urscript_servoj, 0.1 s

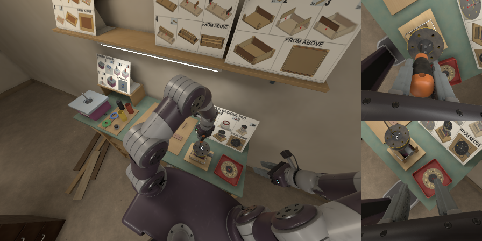R joints 40 2 31 127 59 42 33, 324 -244 380, 33 47 -82, 82 -58 -1, 44. L joints -20 16 33 99 -1 31 -111, 400 63 326, 1 0 -100, 74 -67 1, 33. Torso joints 967. Base. Camera 10 30 975, 55 25 -80, 42 -91 0
servoj([0.7017, 0.0297, 0.5368, 2.2102, 1.0306, 0.7289, 0.5739]) # right
rq_move(136) # right
servoj([-0.3577, 0.2836, 0.5674, 1.7349, -0.0106, 0.5462, -1.9418]) # left
rq_move(166) # left
set_torso([0.967])
set_base([0.000, 0.000, 0.0000])

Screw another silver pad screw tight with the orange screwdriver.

servoj([-0.3586, 0.2798, 0.5640, 1.7356, -0.0116, 0.5542, -1.8703]) # left
rq_move(254) # left
